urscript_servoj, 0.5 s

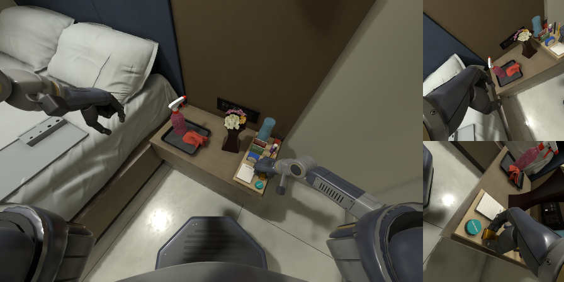R joints 83 57 -119 96 62 -39 -35, 401 -246 56, 5 -17 -98, 57 81 -11, 22, tips 15 25 124, 24 61 125, 6 64 125, -10 43 56, -22 42 51. L joints 87 92 -62 118 100 -77 10, 392 273 430, 0 0 -100, -90 43 0, 20, tips 15 -22 124, 15 -72 126, 6 -43 74, -10 -40 66, -22 -39 60. Torso joints 255. Base. Head 0 54. Camera 104 0 754, 58 0 -81, 0 -100 0
servoj([1.4407, 0.9922, -2.0791, 1.6764, 1.0831, -0.6838, -0.6080]) # right
rq_move(195) # right
set_thumb([0.015, 0.025, 0.124]) # right
set_index([0.024, 0.061, 0.125]) # right
set_middle([0.006, 0.064, 0.125]) # right
set_ring([-0.010, 0.043, 0.056]) # right
set_little([-0.022, 0.042, 0.051]) # right
servoj([1.5109, 1.6002, -1.0823, 2.0626, 1.7373, -1.3458, 0.1663]) # left
rq_move(201) # left
set_thumb([0.015, -0.022, 0.124]) # left
set_index([0.015, -0.072, 0.126]) # left
set_middle([0.006, -0.043, 0.074]) # left
set_ring([-0.010, -0.040, 0.066]) # left
set_little([-0.022, -0.039, 0.060]) # left
set_torso([0.255])
set_base([0.000, 0.000, 0.0000])
set_head([-0.0011, 0.9501])

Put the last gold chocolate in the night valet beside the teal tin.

servoj([1.4468, 0.9932, -2.0645, 1.5940, 1.3609, -0.6639, -0.8240]) # right
rq_move(235) # right
set_thumb([0.014, 0.036, 0.122]) # right
set_index([0.023, 0.058, 0.124]) # right
set_middle([0.006, 0.058, 0.122]) # right
set_little([-0.021, 0.041, 0.051]) # right
rq_move(200) # left
set_middle([0.006, -0.043, 0.073]) # left
set_little([-0.021, -0.039, 0.060]) # left
set_base([0.000, 0.000, 0.0001])
